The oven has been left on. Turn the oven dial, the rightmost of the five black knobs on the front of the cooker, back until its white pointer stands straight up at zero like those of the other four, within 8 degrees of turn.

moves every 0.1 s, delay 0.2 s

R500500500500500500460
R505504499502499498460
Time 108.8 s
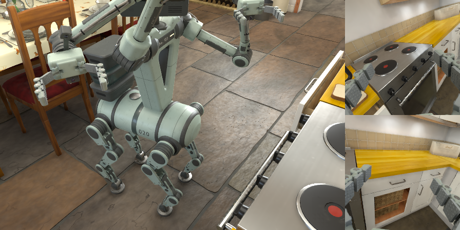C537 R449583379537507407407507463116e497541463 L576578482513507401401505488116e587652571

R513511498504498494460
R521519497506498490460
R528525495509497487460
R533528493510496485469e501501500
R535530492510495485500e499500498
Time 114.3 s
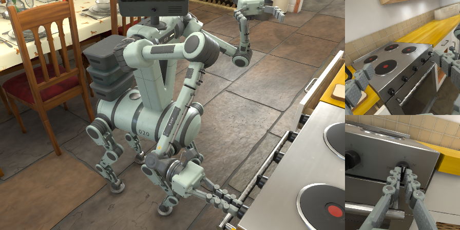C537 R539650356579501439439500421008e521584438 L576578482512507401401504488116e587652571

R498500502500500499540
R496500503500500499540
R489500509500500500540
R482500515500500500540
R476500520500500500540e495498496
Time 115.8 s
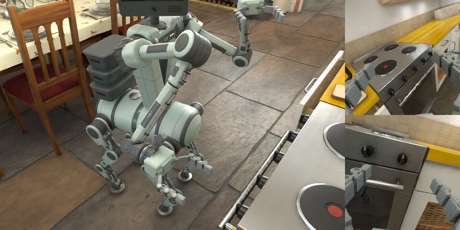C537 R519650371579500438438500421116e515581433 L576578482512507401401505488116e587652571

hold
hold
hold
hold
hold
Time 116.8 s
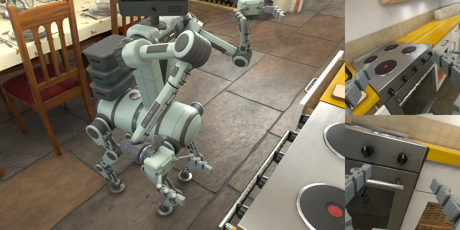C537 R519650371579500438438500421116e515581433 L576578482512507401401505488116e587652571

hold
hold
hold
hold
hold
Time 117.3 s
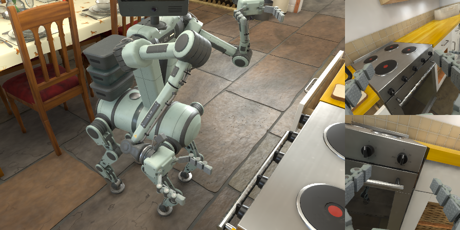C537 R519650371579500438438500421116e515581433 L576578482512507401401505488116e587652571

done
